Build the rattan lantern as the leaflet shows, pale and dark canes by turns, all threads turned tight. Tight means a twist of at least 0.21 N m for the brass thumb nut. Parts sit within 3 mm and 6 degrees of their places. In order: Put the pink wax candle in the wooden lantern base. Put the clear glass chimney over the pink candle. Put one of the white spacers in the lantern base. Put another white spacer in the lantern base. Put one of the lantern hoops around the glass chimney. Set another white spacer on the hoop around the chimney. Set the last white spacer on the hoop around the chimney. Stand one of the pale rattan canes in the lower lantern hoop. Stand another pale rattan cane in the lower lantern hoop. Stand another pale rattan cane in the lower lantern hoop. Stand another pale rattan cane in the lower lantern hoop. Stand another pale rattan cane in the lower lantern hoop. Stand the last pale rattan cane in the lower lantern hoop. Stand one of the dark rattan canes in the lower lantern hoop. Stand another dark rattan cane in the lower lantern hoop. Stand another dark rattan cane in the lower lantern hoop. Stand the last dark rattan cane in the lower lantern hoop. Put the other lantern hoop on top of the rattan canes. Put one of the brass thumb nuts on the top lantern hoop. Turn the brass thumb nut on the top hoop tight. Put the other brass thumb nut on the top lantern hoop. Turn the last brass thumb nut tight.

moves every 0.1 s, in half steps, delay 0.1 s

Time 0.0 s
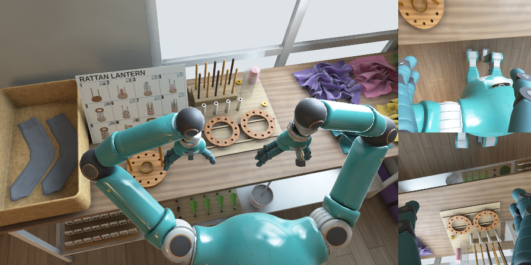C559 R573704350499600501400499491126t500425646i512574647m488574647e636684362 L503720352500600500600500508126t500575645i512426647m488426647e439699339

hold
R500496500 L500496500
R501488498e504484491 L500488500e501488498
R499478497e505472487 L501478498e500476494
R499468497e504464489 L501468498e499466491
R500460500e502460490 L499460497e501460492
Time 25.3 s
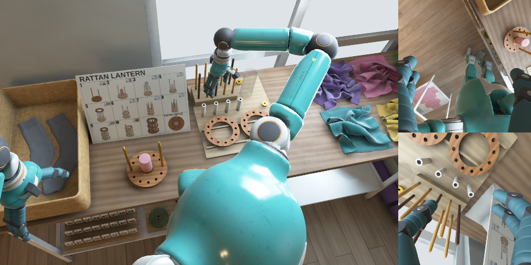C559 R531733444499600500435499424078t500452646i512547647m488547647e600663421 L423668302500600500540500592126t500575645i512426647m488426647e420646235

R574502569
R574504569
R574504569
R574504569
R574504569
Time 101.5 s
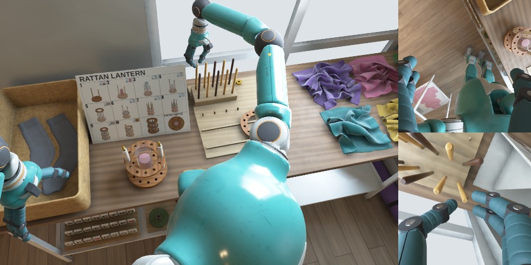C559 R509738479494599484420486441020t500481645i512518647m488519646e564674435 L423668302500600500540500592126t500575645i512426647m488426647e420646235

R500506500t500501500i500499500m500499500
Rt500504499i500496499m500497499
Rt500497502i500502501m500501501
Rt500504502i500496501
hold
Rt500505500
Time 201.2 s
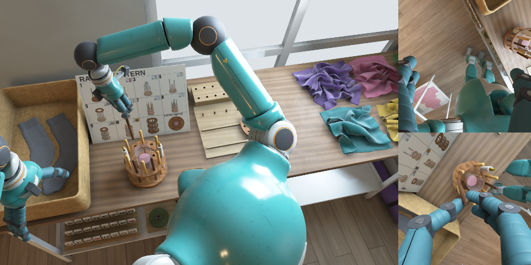C559 R449701388516599500579487440006t500491646i512510648m488517647e512633397 L423668302500600500540500592126t500575645i512426647m488426647e420646235

hold
hold
R500516502
R502532502502500502500
R502538502
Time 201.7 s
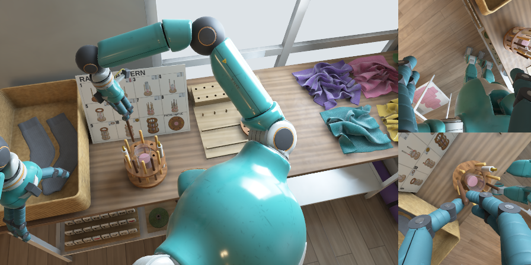C559 R449704388516599500579487440006t500491646i512510648m488517647e511634398 L423668302500600500540500592126t500575645i512426647m488426647e420646235

R502534502e500504502
R502532500
R500528500
R500536500
R498536500
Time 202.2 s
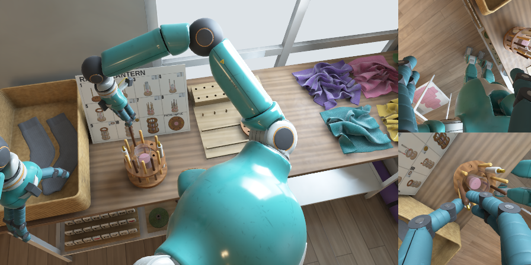C559 R449713389516599501579488440006t500491646i512510648m488517647e510637399 L423668302500600500540500592126t500575645i512426647m488426647e420645235

R500548500
R500560500e487520505
R500564500e484520500
R500562500
R500552500
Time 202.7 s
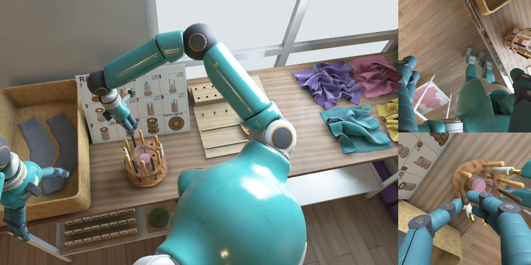C559 R449728389516599501579488440006t500491646i512510648m488517647e507642401 L423668302500600500540500592126t500575645i512426647m488426647e420646235

R502542502
R500532502
R500528500
R500516498
hold
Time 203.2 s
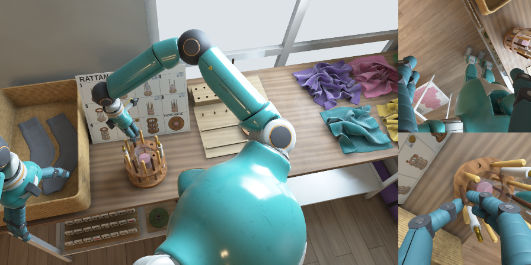C559 R449739389516599501579488440006t500491646i512510648m488517647e504648403 L423668302500600500540500592126t500575645i512426647m488426647e420646235

hold
hold
Rt500500499i500499500
Rt500499500i500499500
R500498502t500499500i500501500m500502500
